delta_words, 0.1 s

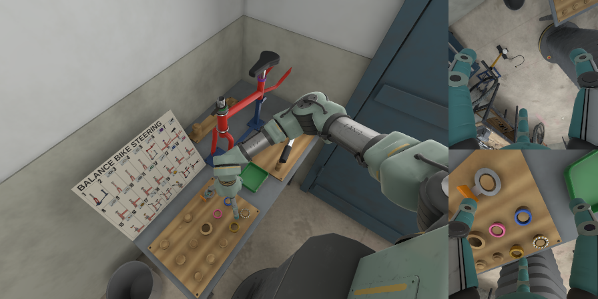R -11 826 347, 0 100 0, 99 0 -15, 142, tips 0 -82 147, 70 40 147, -71 40 147. L -306 303 -157, 0 100 0, 57 0 82, 142, tips 0 82 147, 71 -41 147, -71 -41 147. Base. Camera 897, -3 82 57, 100 3 0

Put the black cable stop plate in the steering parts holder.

R up 3 close 3t500509500i494497500m506497500 L right 0 tipaway 0 B500500500
